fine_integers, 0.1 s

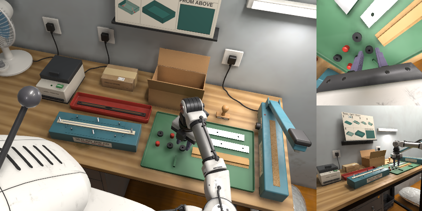R 690 -202 42, 0 0 -100, -44 -90 0, 35. Base. Camera 58 -219 945, 66 14 -74, 26 -97 5
69045,-20179,4194,-30573,7042,54,3508,0,0,0

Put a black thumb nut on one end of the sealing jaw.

69068,-20073,2751,-30573,7042,60,3508,-17,-8,1
